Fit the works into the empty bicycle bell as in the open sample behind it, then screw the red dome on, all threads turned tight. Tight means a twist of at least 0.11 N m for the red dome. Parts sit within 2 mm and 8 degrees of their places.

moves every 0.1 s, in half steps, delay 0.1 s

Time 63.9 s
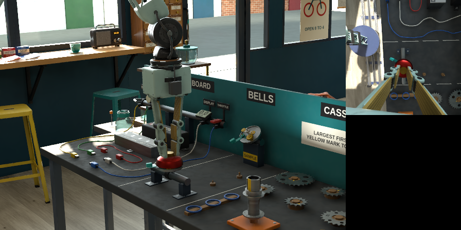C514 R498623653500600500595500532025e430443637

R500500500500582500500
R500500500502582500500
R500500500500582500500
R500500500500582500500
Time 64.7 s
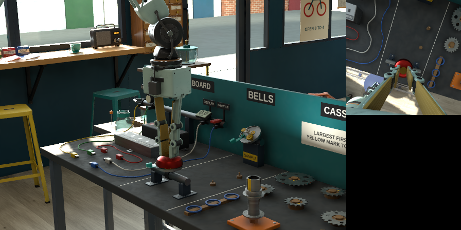C514 R498623653500600500561500421025e431443637

R500500500500520500500
R500500500502476500500
R500500500502440500500
R500500500500422500500
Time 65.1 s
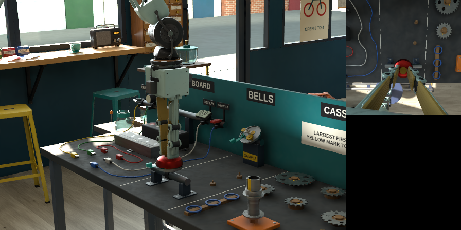C514 R498623654500600500558500418033e431443637

R500500500500416500500
R500500500500418500500
R500500498500418500500
R500500500500418500500
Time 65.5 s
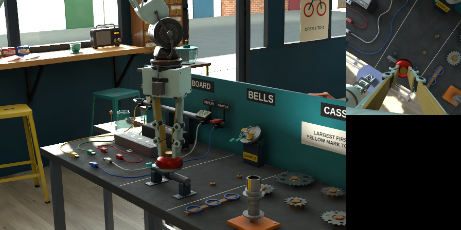C514 R498623653500600500594500466033e431443637

R500500500500418500500
R500500500500418500500
R500500500500418500500
R500500500500418500500
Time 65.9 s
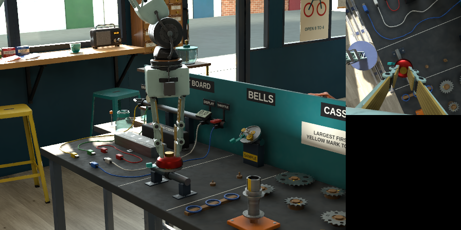C514 R498623653500600500596500527033e431443637

R500500500500418500500
R500500500500418500500
R500500500500418500500
R500500500500418500500
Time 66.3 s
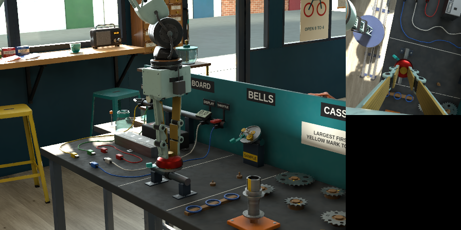C514 R498623653500600500563500578033e431443637

R500500500500418500500
R500500500500418500500
R500500500500418500500
R500500500500420500500
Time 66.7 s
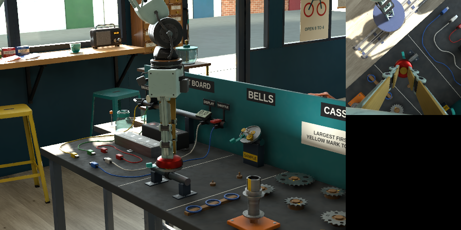C514 R498623653500600500506500600033e431443637

R500500500500426500484
R500500500500452500500
R500500500500482500500
hold
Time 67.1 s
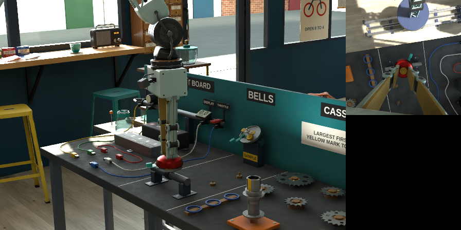C514 R498623653500600500463500593026e431443637

hold
hold
hold
hold
R500500500500534500500
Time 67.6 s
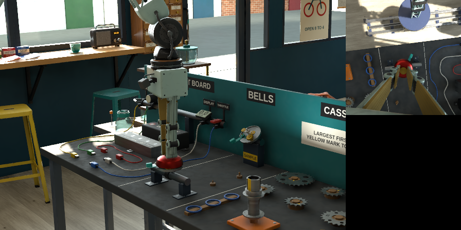C514 R498623653500600500463500593025e431443637

R500500500500568500500
R500500500500582500500
R500500500500582500500
R500500500500582500500
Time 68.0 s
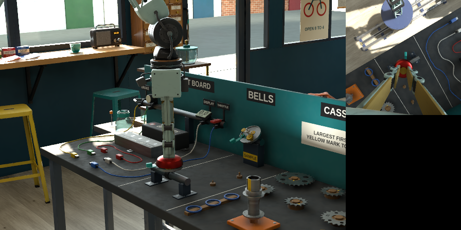C514 R498623654500600500525500597025e431443637

R500500500500580500500
R500500500500580500500
R500500500500582500500
R500500500500582500500
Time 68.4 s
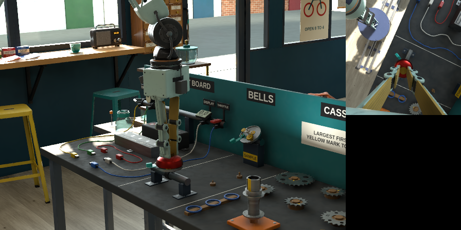C514 R498623654500600500571500571025e431443637

R500500500500582500500
R500500500500582500500
R500500500500582500500
R500500500500580500500
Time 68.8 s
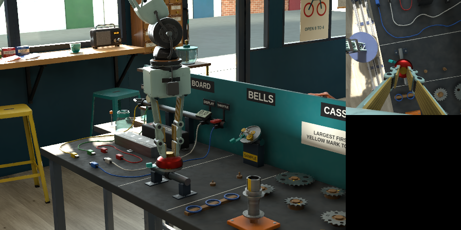C514 R498623654500600500599500517025e431443637

R500500498500580500500
R500500498500582500500
R500500500500584500500
R500500500500582500500
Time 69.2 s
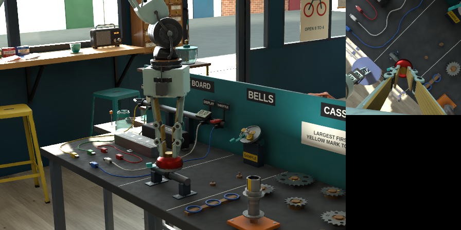C514 R498624654500600500591500458026e431443637

R500500500500562500500
R500500498500530500500
hold
R500500500500502500500
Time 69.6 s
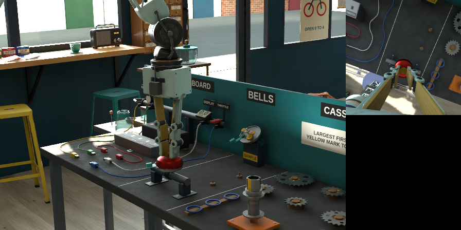C514 R498624654500600500576500435025e431443637

R500500500500502500517
hold
hold
hold
hold
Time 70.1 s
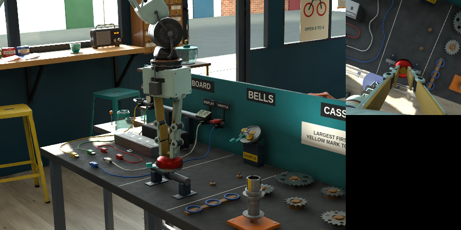C514 R498624654500600500576500435041e431443637

hold
hold
R500494500
R498484500500500500503
R498472498504500496500
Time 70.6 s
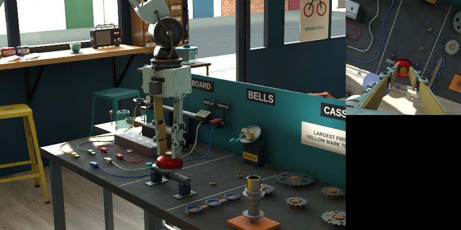C514 R498622653500600500576500435043e430443637

R496460494510500490507
R494446490518500486500
R490438490524500482500
R490442490526500480505
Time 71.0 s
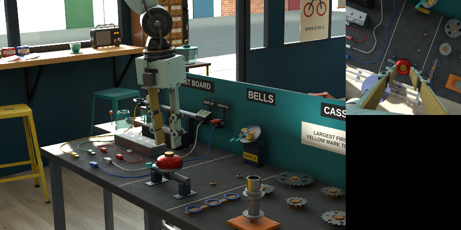C514 R496610652512598513576500435053e417435629

R490452490524500482500
R494460490520500484500
R494462490520498484504
R492462492520498484500
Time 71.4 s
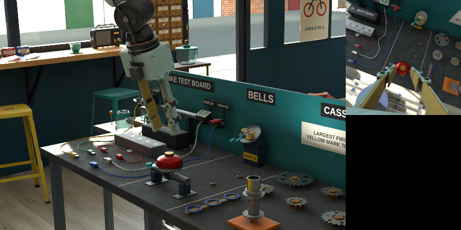C514 R495602650523594526576500435059e405428621

R492462492520500486500
R496464494518500486500
R496470494516500488500
R498478496512500490500
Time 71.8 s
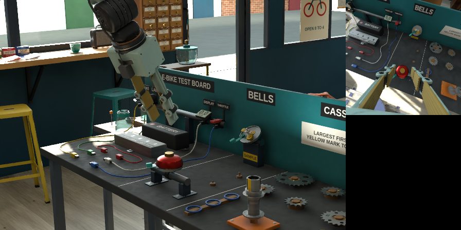C514 R493595648533587538576500435059e397425616

R500490498
hold
R500502500
hold
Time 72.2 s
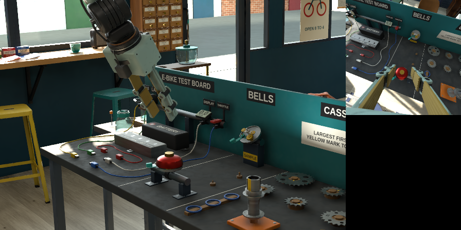C514 R493593648535585540576500435059e396425615

hold
hold
hold
hold
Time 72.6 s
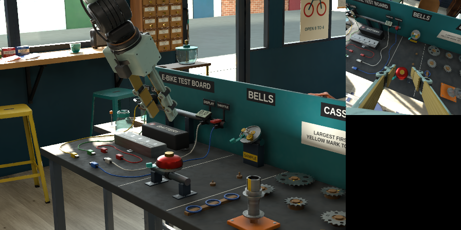C514 R493593648535585540576500435059e396425615

hold
hold
hold
hold
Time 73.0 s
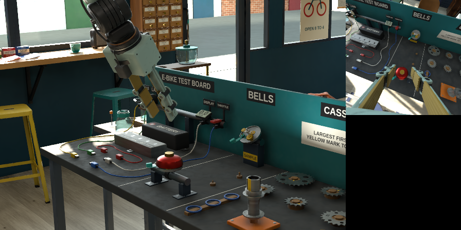C514 R493593648535585540576500435059e396425615

hold
hold
hold
hold
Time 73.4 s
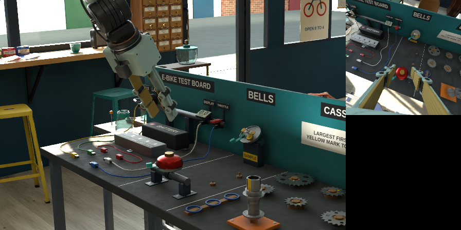C514 R493593648535585540576500435059e396425615

done
